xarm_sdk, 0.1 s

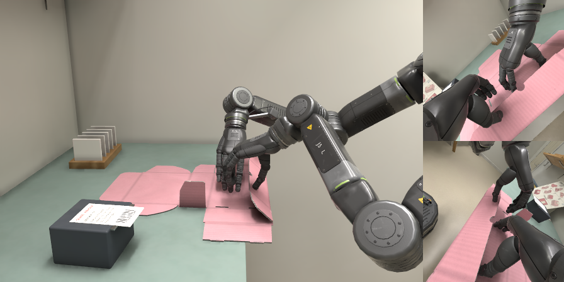R 550 -103 815, 1 2 -100, 1 100 2, 96, tips 15 -8 123, 21 104 125, 3 109 125, -13 107 122, -28 104 102. L 524 6 855, 17 -3 -99, -98 13 -17, 39, tips 15 -19 124, 21 -74 126, 4 -74 125, -12 -75 122, -27 -77 109. Base. Camera 472 853 1200, 15 -95 -28, -99 -15 -1
right.set_servo_cartesian([549.7, -103.1, 815.3, 179.0, 0.7, 179.5])
right.set_gripper_position(850)
right.move_thumb(15.5, -8.4, 122.9)
right.move_index(21.1, 104.2, 124.7)
right.move_middle(3.2, 108.5, 124.8)
right.move_ring(-12.6, 106.7, 121.8)
right.move_little(-28.3, 104.4, 102.2)
left.set_servo_cartesian([523.6, 5.7, 854.6, -170.4, -0.2, -97.5])
left.set_gripper_position(350)
left.move_thumb(14.9, -19.5, 124.1)
left.move_index(21.0, -73.9, 125.6)
left.move_middle(4.1, -74.0, 125.4)
left.move_ring(-12.4, -75.1, 121.7)
left.move_little(-27.3, -77.1, 109.1)
base.move(0.0, 0.0, 0.0)

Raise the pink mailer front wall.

right.set_servo_cartesian([546.9, -104.4, 807.0, 180.5, -0.1, 179.7])
right.set_gripper_position(846)
right.move_thumb(16.3, -8.2, 122.9)
right.move_index(21.1, 106.1, 124.2)
right.move_middle(5.1, 104.1, 126.7)
right.move_ring(-12.5, 106.7, 121.9)
right.move_little(-27.6, 104.9, 102.6)
left.set_servo_cartesian([535.3, 7.3, 838.2, -170.0, 0.2, -97.2])
left.set_gripper_position(253)
left.move_thumb(15.4, -28.6, 122.4)
left.move_index(21.0, -74.1, 125.7)
left.move_middle(4.1, -74.5, 125.4)
left.move_ring(-12.4, -75.0, 121.6)
left.move_little(-27.2, -76.4, 109.1)
base.move(0.0, -0.1, 0.0)
